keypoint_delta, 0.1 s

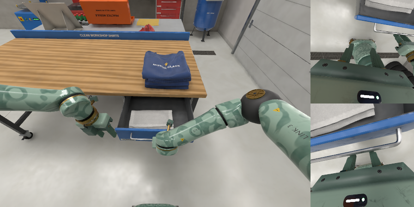R 45 608 265, 2 92 39, 100 -1 -3, 39. L -201 476 246, 21 98 1, 97 -21 -12, 50. Base. Head 0 49. Camera 1337, 0 75 66, 100 0 0

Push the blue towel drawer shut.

R500503523504495509495495510 L500500501500501499500501499 B500500500 E500500
